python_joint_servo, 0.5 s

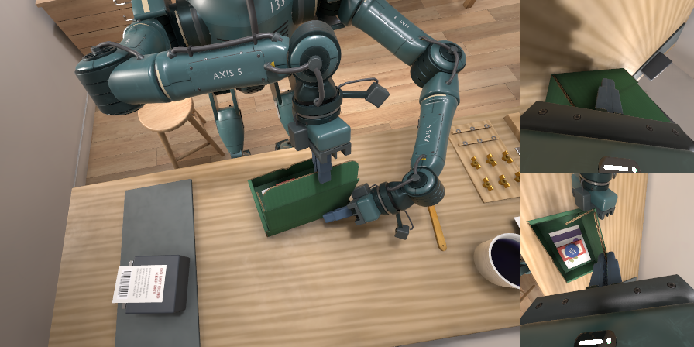R joints 115 8 -89 82 90 -89 -21, 513 36 252, 44 3 -90, 90 7 44, 4. L joints 77 34 -82 69 -51 65 -139, 554 67 54, -7 -78 -62, 35 -60 72, 0. Torso joints 286. Base. Camera 670 -79 680, -40 2 -91, 24 97 -9
right.servo_j([2.007, 0.143, -1.556, 1.430, 1.563, -1.550, -0.358])
right.gripper.move(0.004)
left.servo_j([1.347, 0.591, -1.437, 1.209, -0.890, 1.131, -2.432])
left.gripper.move(0.000)
torso.move(0.286)
base.move(0.000, 0.000, 0.000)

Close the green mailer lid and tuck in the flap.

right.servo_j([2.052, 0.210, -1.667, 1.792, 1.235, -1.436, -0.020])
right.gripper.move(0.006)
left.servo_j([1.347, 0.589, -1.437, 1.206, -0.889, 1.134, -2.433])
